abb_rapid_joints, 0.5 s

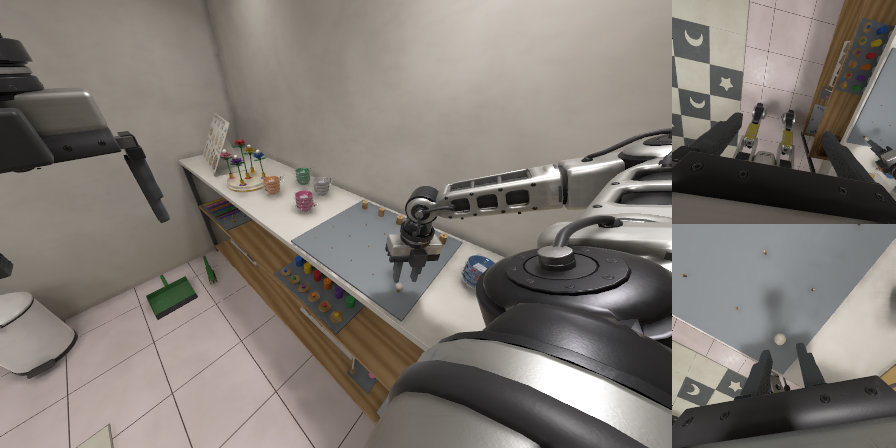R joints 57 106 -83 121 -95 65 58, 253 -460 73, 0 0 -100, -67 -75 0, 34. L joints 125 9 -95 80 124 -96 71, 403 -14 370, 0 0 -100, 0 -100 0, 110. Torso joints 415. Base. Head -45 35. Camera 102 -62 506, 58 -58 -57, -71 -71 0
T_ROB_R: MoveAbsJ [57.4,106.2,-82.6,120.7,-94.9,64.8,58.0], vmax, fine, tool0;
T_ROB_R: g_MoveTo 34.4;
T_ROB_L: MoveAbsJ [124.7,9.2,-95.4,80.0,123.6,-96.4,71.2], vmax, fine, tool0;
T_ROB_L: g_MoveTo 110.0;
Set_torso [415.1];
Set_base [0.0,0.0,0.0];
Set_head [-45.0,34.9];

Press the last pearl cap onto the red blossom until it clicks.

T_ROB_R: MoveAbsJ [57.0,104.3,-82.5,119.2,-95.4,64.7,56.2], vmax, fine, tool0;
T_ROB_L: MoveAbsJ [124.6,9.2,-95.4,79.9,123.6,-96.4,71.1], vmax, fine, tool0;
Set_base [0.1,0.0,0.0];
